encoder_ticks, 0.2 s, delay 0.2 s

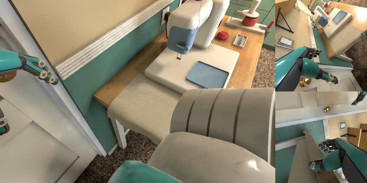R joints -32 37 -59 69 -106 -97 134, 70 -235 746, 70 -40 -59, 68 15 71, 41, tips 10 5 82, 14 57 83, 3 57 83, -9 57 80, -18 59 72. L joints 93 12 -53 114 87 -91 25, 247 -67 1109, 0 0 -100, -26 97 0, 63, tips 10 8 81, 14 -69 82, 3 -70 83, -8 -70 80, -19 -69 68. Torso joints 373. Head -55 52. Camera 79 -63 1256, 35 -50 -79, -82 -57 0
1685,2464,1380,2835,844,944,3570,41,10,5,82,14,57,83,3,57,83,-9,57,80,-18,59,72,3101,2189,1442,3350,3037,1017,2338,63,10,8,81,14,-69,82,3,-70,83,-8,-70,80,-19,-69,68,373,1422,2640

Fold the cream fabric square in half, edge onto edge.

1684,2484,1385,2903,848,963,3523,42,10,5,82,14,57,83,3,56,83,-9,57,80,-18,58,72,3101,2189,1442,3350,3038,1017,2338,63,10,8,81,14,-69,82,3,-70,83,-8,-70,80,-19,-69,68,373,1421,2638
